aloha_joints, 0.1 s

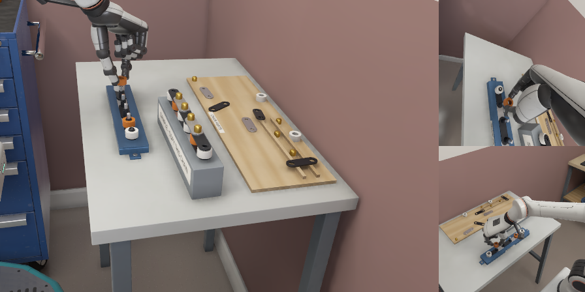R joints -16 -17 126 10 44 -62, 479 176 936, 10 -12 -99, 64 77 -3, 11, tips 21 43 176, 22 87 178, 9 63 89, -14 60 80, -31 59 72. Torso joints 364. Base. Camera 373 -928 1392, 28 81 -51, 96 -28 8
[-0.276, -0.289, 2.207, 0.171, 0.766, -1.077, 0.08, 0.021, 0.043, 0.176, 0.022, 0.087, 0.178, 0.009, 0.063, 0.089, -0.014, 0.060, 0.080, -0.031, 0.059, 0.072, 0.364, 0.000, 0.000, 0.000]

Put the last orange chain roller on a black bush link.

[-0.283, -0.277, 2.201, 0.151, 0.770, -1.061, 0.00, 0.022, 0.051, 0.174, 0.023, 0.079, 0.176, 0.009, 0.063, 0.090, -0.015, 0.061, 0.079, -0.030, 0.059, 0.073, 0.364, 0.000, 0.000, 0.000]
